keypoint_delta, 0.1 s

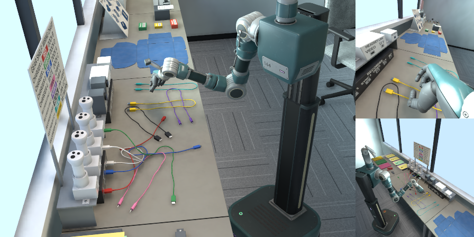R -186 1049 1781, -48 88 -1, -3 0 100, 13, tips 17 27 106, 17 67 108, 6 43 74, -10 40 66, -21 39 59. Base. Camera 1168, -3 57 82, 100 5 0

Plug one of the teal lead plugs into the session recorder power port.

R500500500501500495500500504t500500500i500500500m500500499r500500500l500500499 B479466499
